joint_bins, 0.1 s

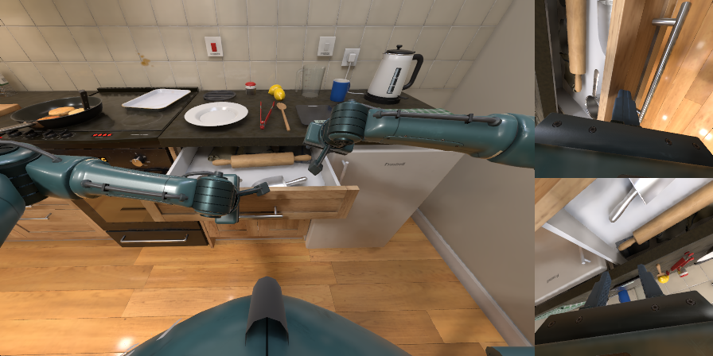R joints 99 41 -97 110 50 -75 -86, 573 -154 192, 73 -4 -68, 22 96 17, 48. L joints 88 34 -102 126 41 -84 9, 458 92 86, 64 0 -77, -77 -1 -64, 0. Torso joints 297. Base. Head 0 41. Camera 113 0 473, 75 0 -66, 0 -100 0

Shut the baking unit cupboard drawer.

130 135 131 133 133 123 132 112 128 128 128 128 128 128 128 0 128 128 128 128 128 128
